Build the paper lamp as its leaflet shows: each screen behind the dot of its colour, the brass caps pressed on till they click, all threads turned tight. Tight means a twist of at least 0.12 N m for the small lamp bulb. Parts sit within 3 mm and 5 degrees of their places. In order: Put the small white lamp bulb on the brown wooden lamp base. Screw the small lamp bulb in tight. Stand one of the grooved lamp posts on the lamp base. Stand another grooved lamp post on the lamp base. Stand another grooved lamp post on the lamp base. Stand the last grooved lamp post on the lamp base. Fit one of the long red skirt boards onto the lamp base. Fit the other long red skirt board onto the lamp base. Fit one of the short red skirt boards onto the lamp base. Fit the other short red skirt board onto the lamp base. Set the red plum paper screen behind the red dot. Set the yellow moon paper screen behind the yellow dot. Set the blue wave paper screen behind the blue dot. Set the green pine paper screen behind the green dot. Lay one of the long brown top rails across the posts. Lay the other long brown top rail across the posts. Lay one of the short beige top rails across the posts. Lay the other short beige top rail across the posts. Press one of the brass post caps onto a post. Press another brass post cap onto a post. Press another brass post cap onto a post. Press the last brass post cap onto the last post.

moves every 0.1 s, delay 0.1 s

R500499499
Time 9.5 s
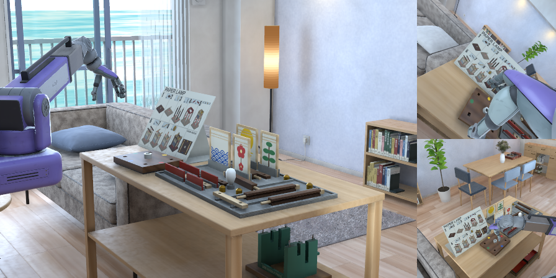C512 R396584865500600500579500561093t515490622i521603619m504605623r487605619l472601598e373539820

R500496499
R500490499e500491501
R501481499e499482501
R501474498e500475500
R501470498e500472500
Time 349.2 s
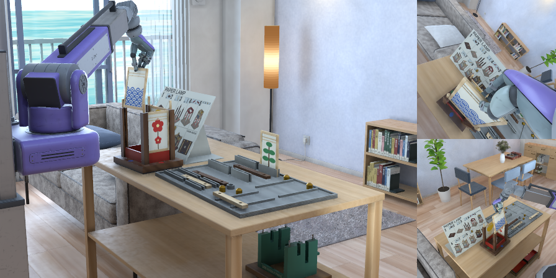C512 R429555848485598487563519575003t515539622i523559622m506555623r492529565l483531558e417508807

hold
hold
R501499500
R502499500
R502500500
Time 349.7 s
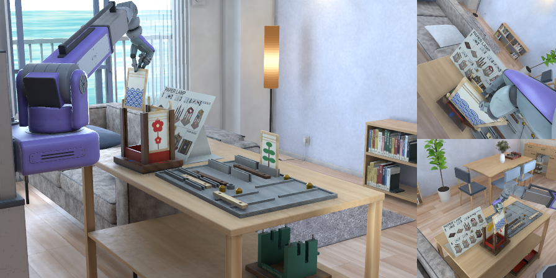C512 R429555848485598487563519575003t515539622i523559622m506555623r492529565l483531558e417508807

hold
R500500499
R500500498
hold
hold
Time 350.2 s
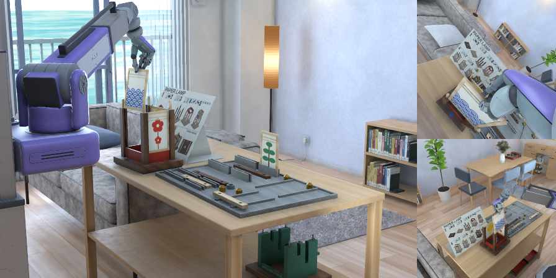C512 R430556848485598487563519575003t515539622i523559622m506555623r492529565l483531558e417508807

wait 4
R499499499500501500500
hold
R499500499501501500500
R501500498501501501500
hold
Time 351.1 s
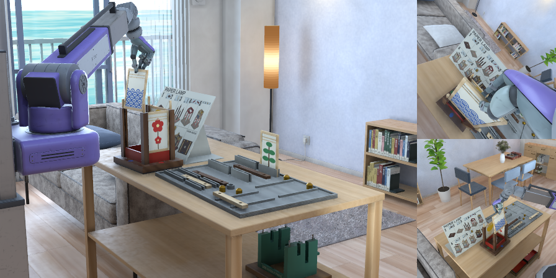C512 R429556848485598488564519574003t515539622i523559622m506555623r492529565l483531558e417509807

R501499498
R500499499501499500500
R501499499501498500500
hold
R501499498
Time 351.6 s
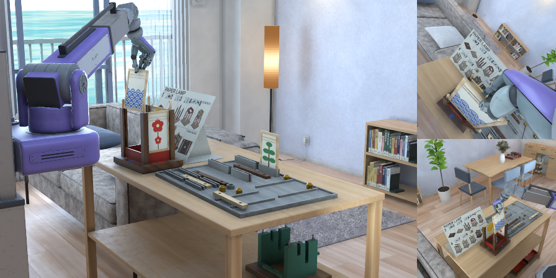C512 R430556848484598489563519575003t515539622i523559622m506555623r492529565l483531558e418509807

hold
R501499497501500501500
hold
Rt498506497m500496498
R500499499
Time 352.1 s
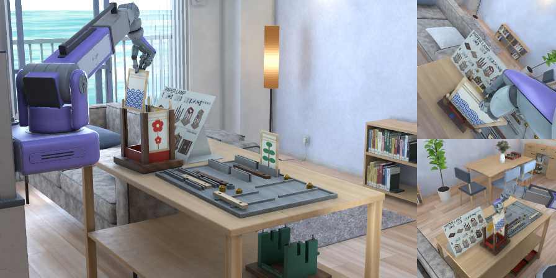C512 R430556848483598489563519576003t515539622i523559622m506555623r492529565l483531558e418509806

hold
hold
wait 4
R500500499
R500501499
hold
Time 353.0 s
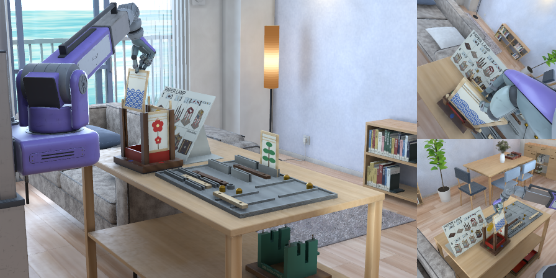C512 R430557848483598489563519576003t515539621i523559622m506555623r492529565l483531558e418509806

hold
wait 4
R498499497501500499500
R497498496502500498500
R495498495502500497500
R495499495503500496500
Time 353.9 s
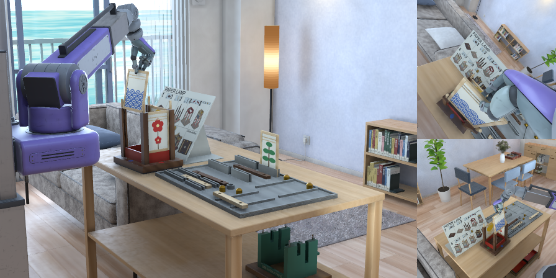C512 R429557847485598490563517576003t515539621i523559622m506555623r492529565l483531558e417510805

R494499494503500496500
R495499494503500496500
R495499495503500496500
R494500495503500496500
R494500494503500496500
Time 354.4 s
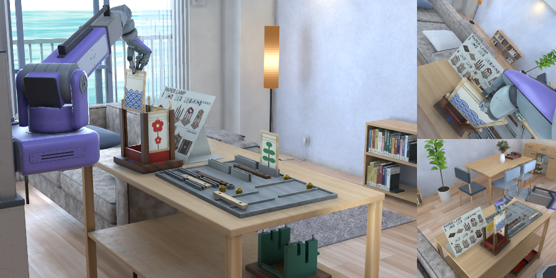C512 R427557846491599495564509576003t515539621i523559622m506555623r492529565l483531558e412511800

R494500494503500496500
R495500494503500497500
R495501495503500497500
R496503495502500497500
R496506496501500497500t499505498
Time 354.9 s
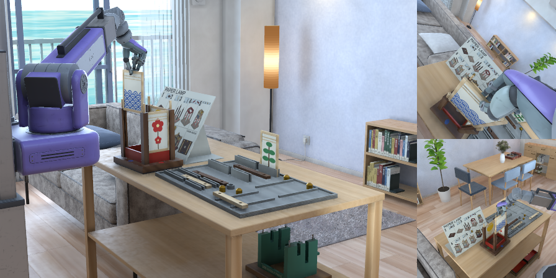C512 R424557844497600500564502577003t515539621i523559622m506555623r492529565l483531558e407514796

R498512498
R500517498
R501523498501500500500
R501527498
R501533498
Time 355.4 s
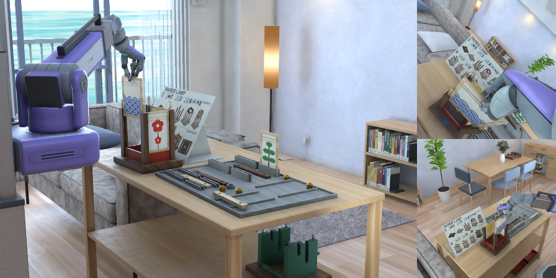C512 R423564843500600501564499577003t515539621i523559622m506555623r492529565l483531558e405520794

R501537499500501500500
R501540499
R501541499
R501538498
R501535498
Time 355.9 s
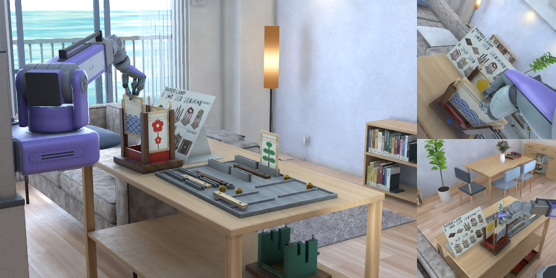C512 R424583843500600501565499576003t515539621i523559622m506555623r492529565l483531558e405536793

R501527498501501501500
R500518499
R500509499
hold
hold
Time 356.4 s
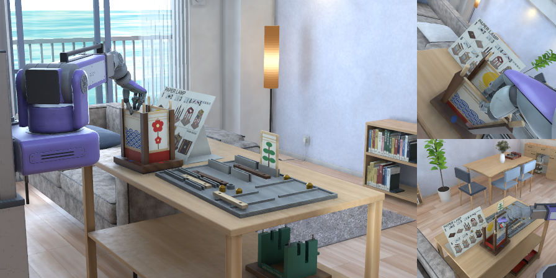C512 R424595843499600502565499576003t515539621i523559622m506555623r492529565l483531558e406546793

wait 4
Rt500503499m500498499r500500499l500500501
Rt500501500i500499500m500499500r500500501l501500500
Rt500499500i500501500m500501500r499500500l501500500
Rr500500499l501500500
Rt500499500i500502501m500501500r500500499l499500500
Rt500499500m500502500l500500501
Rt500495500i500505501m500505500r500500501
Rm500507500r500501504l501500505
Ri500502500r500501506l501499507
Rt500498500i501500500r499501506l500501506
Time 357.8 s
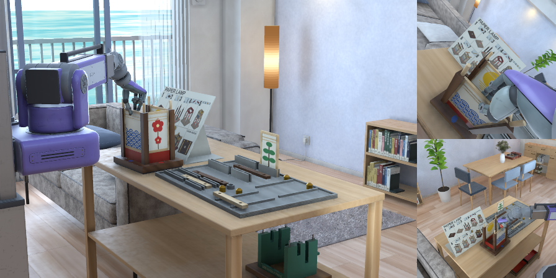C512 R424596843499600502565499576013t515534622i523564623m506561623r492529567l483531559e406546793

Rr499502505l500500503
Rr500501503l500500502
Rr500501503l500501502
Rl500501503
Rr500500503l500502505
hold
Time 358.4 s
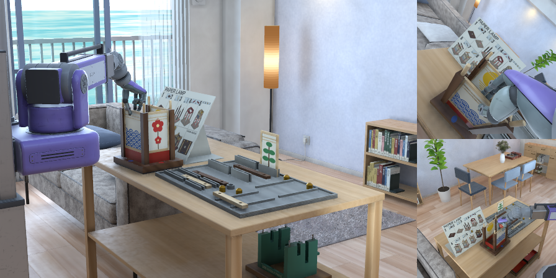C512 R424596843499600502565499576017t515532622i524564623m506563623r492531576l482532566e406546793

hold
R505486498t500498501i500501500m500502500
R511474496l500500501
R521467493500501500500t500499500
R529469491500502499500
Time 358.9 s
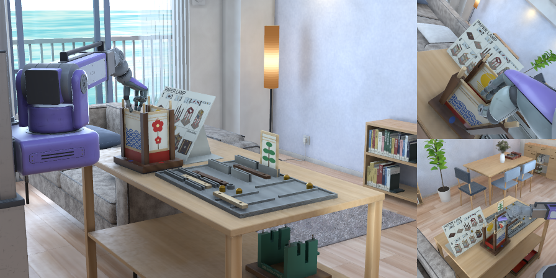C512 R426591842499600502565499576019t515530622i524564623m506565623r492531579l482533570e407542792

R539474489500502499500
R546479488499502500500
R552484486499503500500
R555489486500503500500
R555495485500503499500
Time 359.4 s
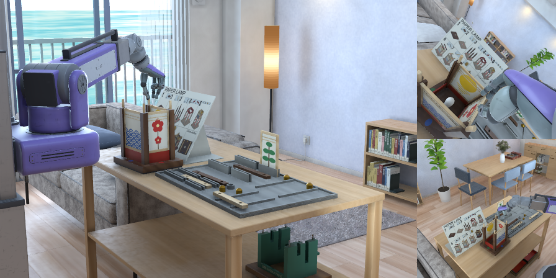C512 R445579837499600501568499573019t515531622i524565623m506565623r492531579l482532570e422533790

R555499485500503499500
R556504485500504499500
R556508485500504500500
R555510484500503500500
R555511484500503499500
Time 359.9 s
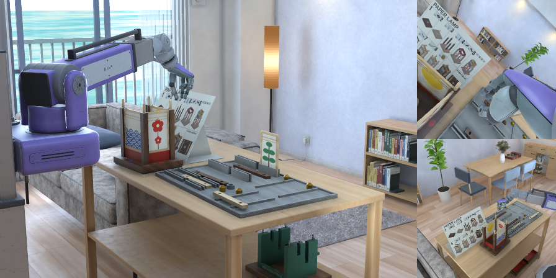C512 R473580831499600501572499569019t515531622i524565623m506565623r492531579l482532570e444533786

R555511485500503499500
R556511485499504499500
R556511485
R555511485500503499500
R554511484500503499500
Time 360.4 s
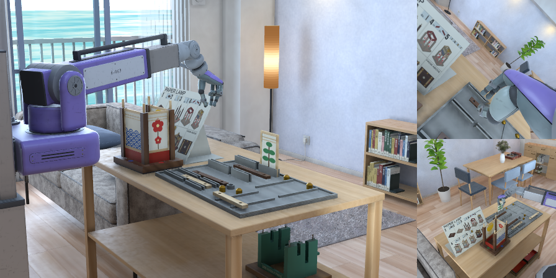C512 R500586824500600500575500566019t515531622i524565623m506565623r492531579l482532570e467538782

R555511484500504499500
R555511484500504500500
R555511485500503500500
R555510485500503499500
R554511485500503499500
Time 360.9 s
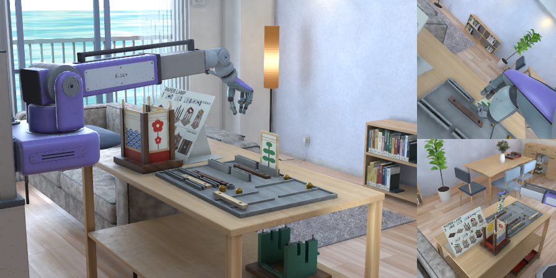C512 R527592817499600500579501562019t515531622i524565623m506565623r492531579l482532570e490543779

R548512486500503499500
R542514488500503499500
R531516490500502499500
R522517493
R511512495
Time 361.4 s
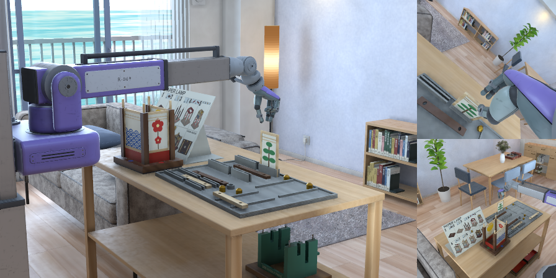C512 R550599812500600500581500558019t515531622i524565623m506565623r492531579l482532570e510549777

hold
hold
hold
hold
hold
hold
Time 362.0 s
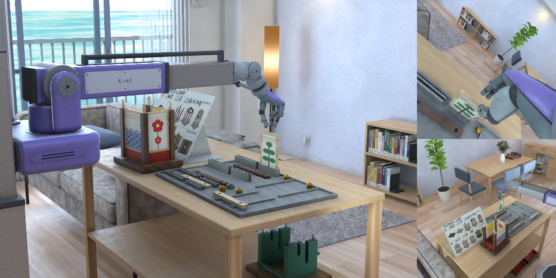C512 R553602811500600500582500558019t515531622i524565623m506565623r492531579l482532570e513552776

R499499499
hold
R499498499
R499498499
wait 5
R499508499
R499517499
R499522499
R500520499
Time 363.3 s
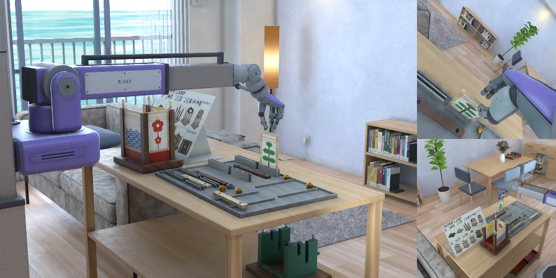C512 R553605811500600500582500558019t515531622i524565623m506565623r492531579l482532570e512554776

R500512499
hold
hold
Rt500502500i500498500m500497500
Rt500505500i500495499m500494499
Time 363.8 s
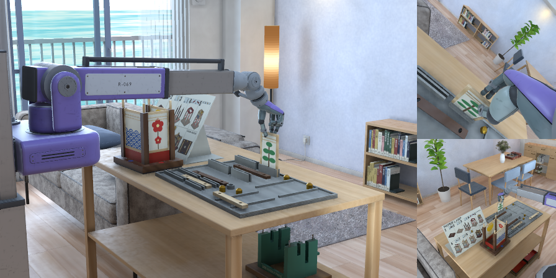C512 R553611811500600500582500558019t515531622i524565623m506565623r492531579l482532570e513559776

hold
Rt500505500i500496499m500494500
Rt500504500i500499500
Rt500504500m500496500
Rt500504500m500495500
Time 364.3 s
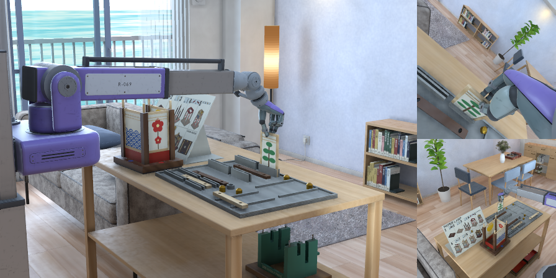C512 R553611811500600500582500558006t515537622i524559622m506557623r492531579l482532570e513559776

Rt500502500i500498500m500494500
Rt500499500i500496499m500500499
Ri500495499m500501499
Ri500495499
Rt500504499i499500500m500498500
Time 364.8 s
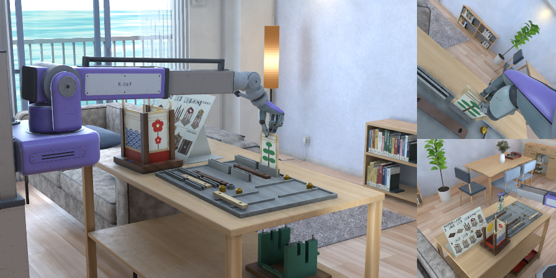C512 R553611811500600500582500558005t515536623i524556621m507556623r492531579l482532570e513559776

Rt501509497i499499500m499495499r500500498l500500499
Rt502514495i499497499m499493497r500499496l501499496
Rt502513495i499495499
Ri499494498m500493497r500499496l502499496
Rt501512495r500499496l501499496
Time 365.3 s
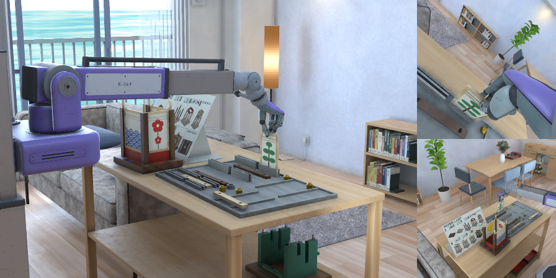C512 R553611811500600500582500558002t515539622i524556622m506555623r492530575l483532567e513559776

Rr500499496l501499496
Rr500499496l501499496
Rr500499496l501500496
R499493499t501511496i499496499m499494497r500499496
R498482499t501510496r500499496l500500498
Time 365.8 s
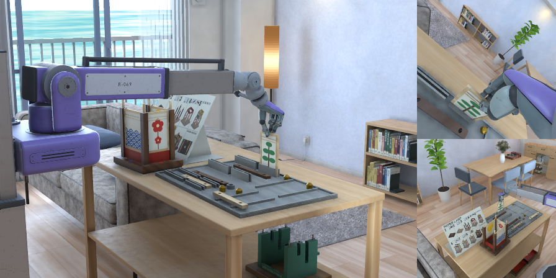C512 R553611811500600500582500558001t515538622i524556621m507554623r492529570l484530560e513559776

R494472500500498500500t501509497m499495497r500499496l500500498
R489468503500496500500i499496499r500500496
R481467506500493499500i499497499m499495498
R472467510501490499500m499496498
R465466513501487499500t500509497r500501498
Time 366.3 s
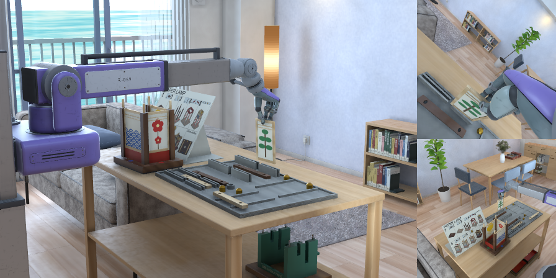C512 R548598813501600500578499563002t515538622i524556621m506554623r492528566l484531557e509549777

R459464515501484499500l500500501
R456463516501483499500
R455463516502482499500t501508497i500498499l500500502
R454463517502482499500
R454462517502482499500
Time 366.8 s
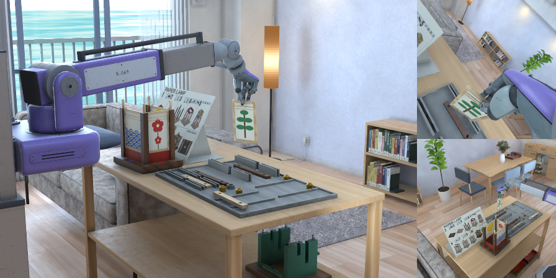C512 R527581821504600502558496582002t514538622i524556621m506555623r492529565l483531557e496536778

R453462517501482499500
R454463516501482499500
R454463517502482499500
R454462517503482500500
R454463517502482500500
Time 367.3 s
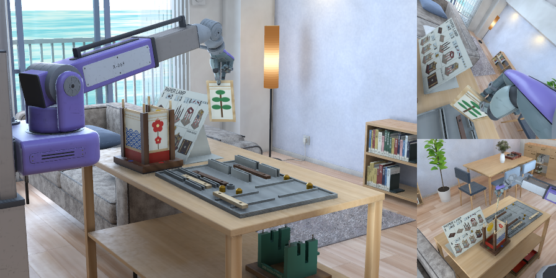C512 R505563830505600506531493595002t514538622i524556621m506555623r492529565l483531558e482521781

R454463517502482500500
R455463517502482500500
R454464517502482500500
R453467517502482500500
R452472517503481500500
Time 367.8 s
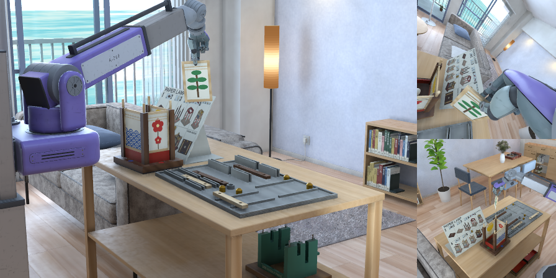C512 R482546839504599510501490599002t514538622i524556621m506555623r492529565l483531558e470507786

R450479518503480501500
R449486519503480501500
R447493520502479501500
R447497520502479501500
R447499521503479501500
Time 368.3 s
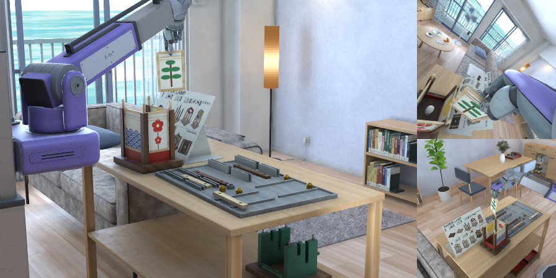C512 R457538849500599515468486594002t514538622i524556621m506555623r492529565l483531558e459501794

R448500520503480501500
R451502519503480501500
R455504517502482502500
R463507514502485502500
R473511510501489501500
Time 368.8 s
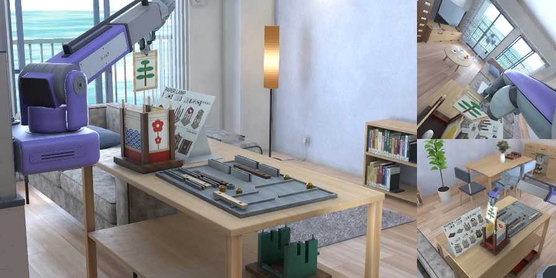C512 R433540858494598518440482578002t514538622i524556621m506555623r492529565l483531558e447502806

R484511505501493501500
R493506502
hold
R500499499
hold
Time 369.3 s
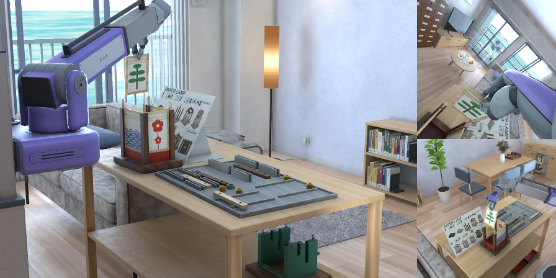C512 R427543861492598518434481573002t514538622i524556621m506555623r492529565l483531558e443506811

hold
hold
Rt500507497i499497499
hold
hold
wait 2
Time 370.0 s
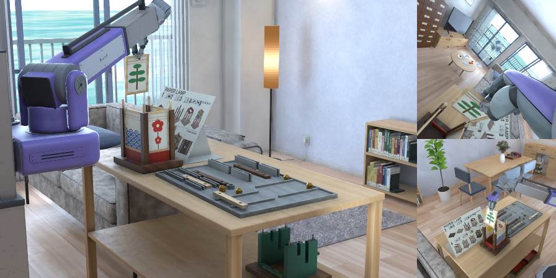C512 R427543861491598518434481573002t514538622i523556621m506555623r492529565l483531558e443506811

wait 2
R500506498500501501500
R500513498500501502500
R500520498
R500522498
R500520498
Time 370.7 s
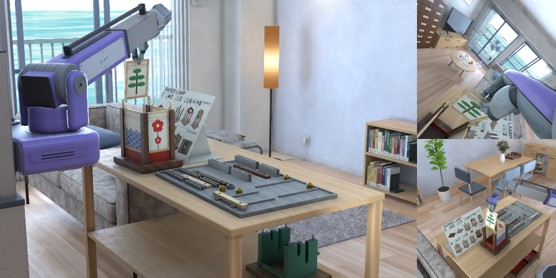C512 R427549861490598518435480573002t514538622i523556621m506555623r492529565l483531558e444511811

R500516498
R500507499
R500502499
hold
hold
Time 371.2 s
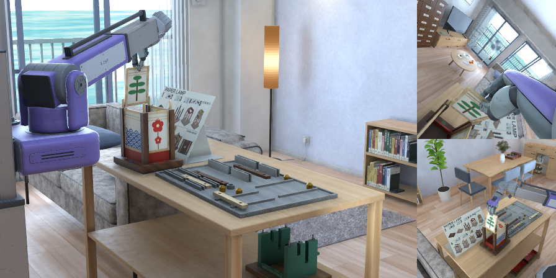C512 R427555861490598518435480573002t514538622i523556621m506555623r492529565l483531558e444516811

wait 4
R499499500
R499500501
hold
hold
hold
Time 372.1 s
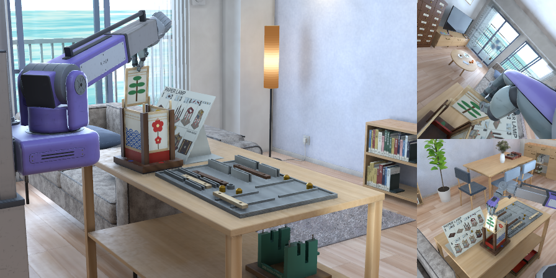C512 R427555861490598518435480573002t514538622i523556621m506555623r492529565l483531558e443517811

R500500498
hold
hold
R501499498
R501499497
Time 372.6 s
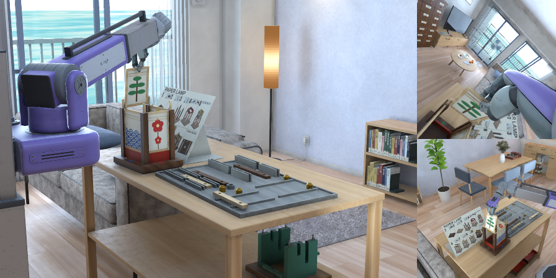C512 R427556861490598518435480573002t514538622i523556621m506555623r492529565l483531558e443517811

R501500497
hold
R500500499
hold
hold
hold
